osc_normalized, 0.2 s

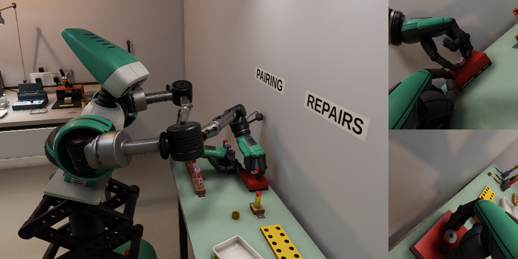R 627 -94 849, 1 -2 -100, 44 -90 2, 32, tips 16 23 124, 24 70 125, 7 71 126, -10 40 65, -21 39 59. L 535 -42 815, 41 -3 -91, -91 3 -41, 0, tips 33 -78 95, 29 -110 121, 5 -40 64, -10 -38 59, -22 -38 54. Base. Camera 368 -998 1402, 5 92 -39, 100 -5 -1

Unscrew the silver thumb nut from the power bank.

[0.000, 0.000, 0.000, 0.008, 0.007, -0.003, 0.33, -0.009, 0.020, -0.005, -0.001, -0.015, -0.003, -0.001, -0.026, -0.004, 0.000, 0.000, 0.000, 0.000, 0.000, 0.000, 0.000, 0.000, 0.000, 0.000, 0.000, 0.000, 1.00, 0.000, 0.000, 0.000, 0.000, 0.000, 0.000, 0.000, 0.000, 0.000, 0.000, 0.000, 0.000, 0.000, 0.000, 0.000, 0.000, 0.000, 0.000]
